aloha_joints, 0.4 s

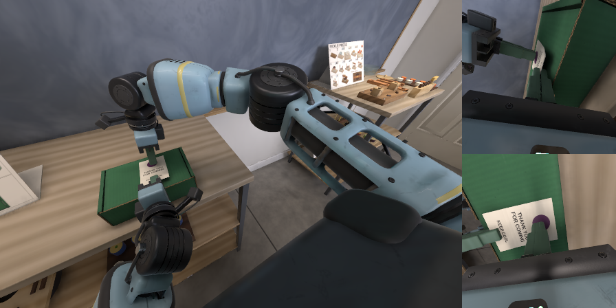R joints 128 5 -102 60 110 -81 -36, 601 1 92, 0 13 -99, 100 -2 -1, 0. L joints 51 4 -54 121 -39 -82 -44, 520 10 85, 98 -2 -21, -21 1 -98, 0. Torso joints 403. Base. Camera 187 -41 429, 64 -37 -68, -50 -87 0
[0.896, 0.065, -0.949, 2.114, -0.676, -1.429, -0.759, 0.00, 2.235, 0.094, -1.774, 1.042, 1.917, -1.408, -0.634, 0.00, 0.403, 0.000, 0.000, 0.000]

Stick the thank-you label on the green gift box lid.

[0.900, 0.063, -0.946, 2.114, -0.672, -1.429, -0.762, 0.00, 2.219, 0.101, -1.787, 1.061, 1.906, -1.374, -0.624, 0.00, 0.403, 0.000, 0.000, 0.000]
